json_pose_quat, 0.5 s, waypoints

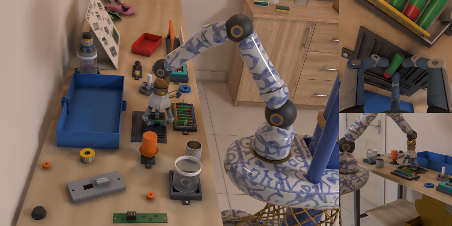R 487 -167 11, 1 0 -100, -1 100 0, 31, tips 0 -24 133, 20 12 132, -20 12 133. Base. Camera 574 1213 994, -8 -83 -56, -100 3 9
{"arm": {"position": [0.487, -0.167, 0.011], "rotation": [0.005, -0.007, 1.000, 0.001], "gripper": 0.031, "thumb": [0.000, -0.024, 0.133], "index": [0.020, 0.012, 0.132], "middle": [-0.020, 0.012, 0.133]}, "base": [0.000, 0.000, 0.000]}

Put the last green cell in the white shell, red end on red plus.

{"arm": {"gripper": 0.008, "thumb": [0.000, -0.018, 0.131], "index": [0.014, 0.008, 0.130], "middle": [-0.013, 0.007, 0.130]}}
